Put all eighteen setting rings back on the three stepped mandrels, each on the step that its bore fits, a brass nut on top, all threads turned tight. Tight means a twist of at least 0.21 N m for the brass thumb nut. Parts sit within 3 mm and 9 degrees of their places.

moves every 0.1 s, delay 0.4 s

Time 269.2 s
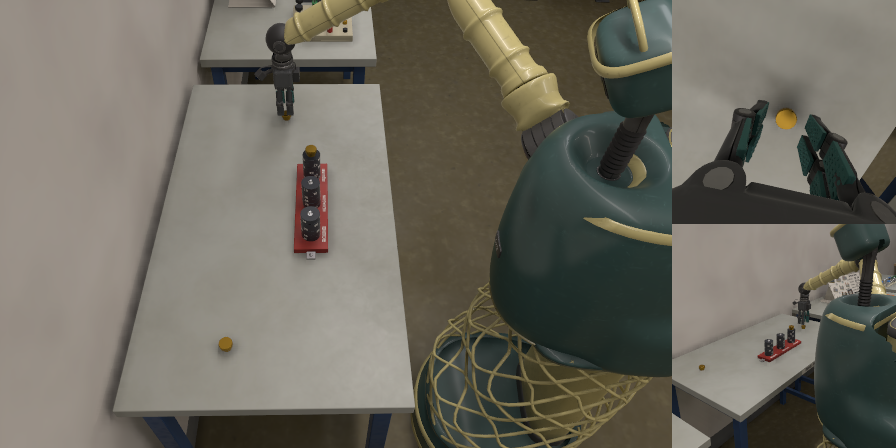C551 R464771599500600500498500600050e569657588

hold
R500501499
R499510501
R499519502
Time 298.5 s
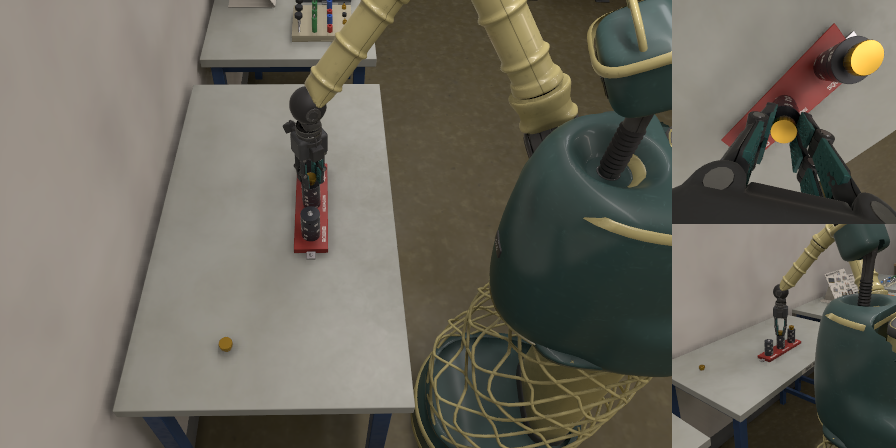C551 R487754504499600500595501530029e563606521

hold
hold
R501502497499500500510
R501502496499500500509
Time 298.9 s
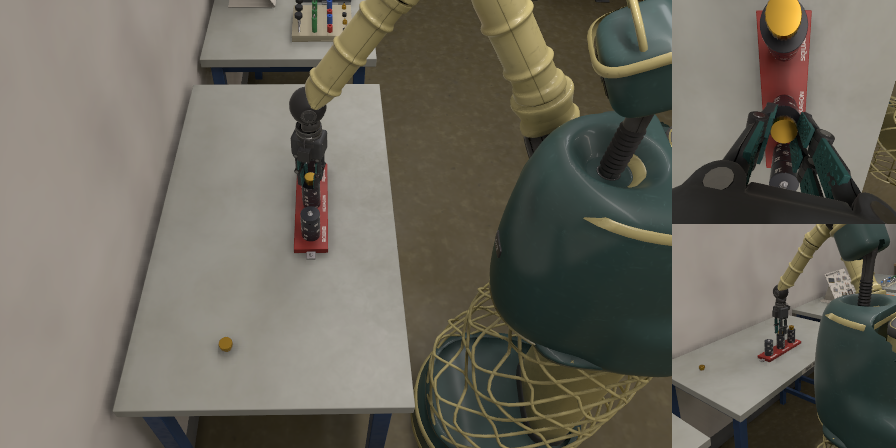C551 R487754504499600501594501465029e561603505

hold
R501500499
R501499500500498500500
R500499500500483500500
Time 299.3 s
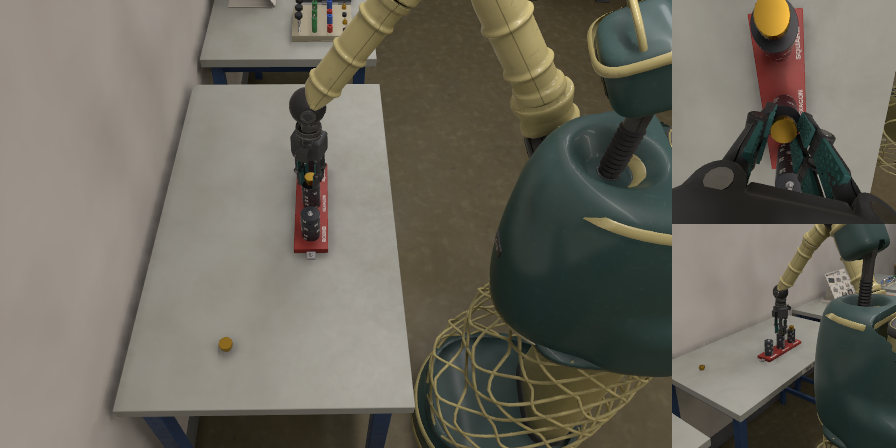C551 R487755503499600500593501464039e561603504

R500499499500461500500e502505534
R500500500500448500500
R500500501500445500500e504511549
R500500500500445500500
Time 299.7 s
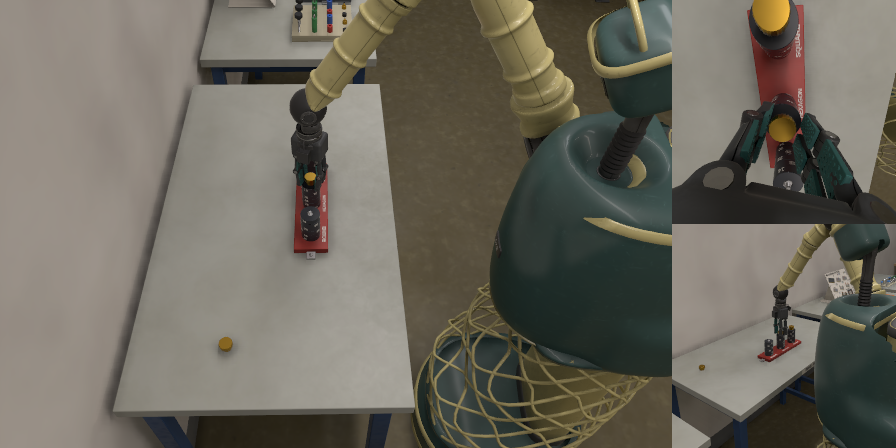C551 R487755503500600500596500474038e561604506

R499499500500445500500
R500500500500444500500e503519548
R500500500500444500500
R500500501500445500500e503524546
